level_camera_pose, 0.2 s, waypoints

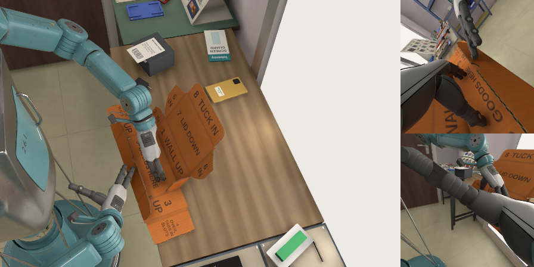R -210 1049 439, -46 80 38, 53 -10 84, 96, tips 122 2 32, 27 144 97, 2 155 101. L -76 1069 562, 15 99 3, -34 2 94, 96, tips 13 12 122, 21 -106 124, 3 -108 125. Base. Camera 1883, 5 84 53, 100 -6 0
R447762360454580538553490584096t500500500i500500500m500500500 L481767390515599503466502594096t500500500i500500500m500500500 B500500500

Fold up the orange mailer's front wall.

R450762361451579537556496583096t499498499m493504494 L480771391513599504466501594089t506496501i501500500m502501501
